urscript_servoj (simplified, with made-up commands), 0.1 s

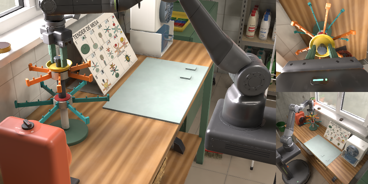R joints -25 49 42 0 88 132, 684 215 303, 1 0 -100, -96 29 -1, 42. Torso joints 537. Base. Camera 2 1255 859, 31 -82 -49, -94 -35 1
servoj([-0.4315, 0.8634, 0.7275, -0.0031, 1.5445, 2.2969])
rq_move(157)
set_torso([0.537])
set_base([0.000, 0.000, 0.0000])

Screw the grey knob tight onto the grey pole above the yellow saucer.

servoj([-0.4322, 0.8642, 0.7247, -0.0025, 1.5488, 1.8515])
set_base([0.000, 0.000, 0.0001])
